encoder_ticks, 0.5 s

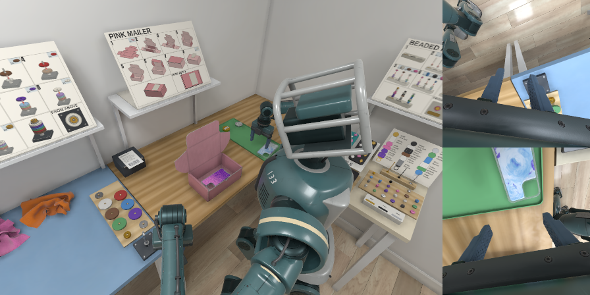R joints 79 118 -89 133 88 -80 -52, 217 -451 904, 0 1 -100, -93 37 0, 86. L joints 84 69 -82 131 86 -91 1, 358 255 944, 9 -1 -100, 87 49 7, 40. Torso joints 366. Base. Camera 144 528 1663, 22 -73 -65, -94 -32 5
2945,3387,1034,3562,3047,1143,1452,86,3009,2830,1120,3533,3032,1013,2060,40,366,0,0,2048

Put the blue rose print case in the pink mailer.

2946,3500,958,3467,3041,1209,1216,86,3003,2830,1115,3534,3024,1018,2061,40,369,0,0,2048
